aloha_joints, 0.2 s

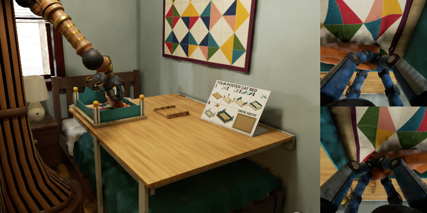R joints 57 45 -116 108 24 -79 22, 559 -118 133, 28 -1 -96, 69 70 19, 8, tips 0 -7 178, 12 -2 178, 1 21 179, -16 4 177. L joints 39 64 -125 107 34 -67 45, 563 91 133, 28 -1 -96, -67 72 -20, 7, tips 0 8 180, 12 3 180, 0 -19 179, -15 -1 180. Torso joints 637. Base. Camera -181 -1853 645, 51 81 -29, 85 -53 2
[0.679, 1.119, -2.187, 1.864, 0.601, -1.171, 0.781, 0.04, 0.000, 0.008, 0.180, 0.012, 0.003, 0.180, 0.000, -0.019, 0.179, -0.015, -0.001, 0.180, 0.995, 0.778, -2.028, 1.890, 0.418, -1.387, 0.385, 0.04, 0.000, -0.007, 0.178, 0.012, -0.002, 0.178, 0.001, 0.021, 0.179, -0.016, 0.004, 0.177, 0.637, 0.000, 0.000, 0.000]

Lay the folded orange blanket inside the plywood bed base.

[0.691, 1.094, -2.220, 1.882, 0.510, -1.186, 0.828, 0.00, 0.000, -0.018, 0.160, -0.027, 0.000, 0.150, 0.000, 0.018, 0.154, 0.022, 0.000, 0.152, 1.035, 0.770, -2.090, 1.908, 0.346, -1.356, 0.417, 0.00, 0.000, 0.017, 0.162, -0.020, 0.000, 0.153, 0.000, -0.014, 0.155, 0.017, 0.000, 0.154, 0.637, 0.000, 0.000, 0.000]
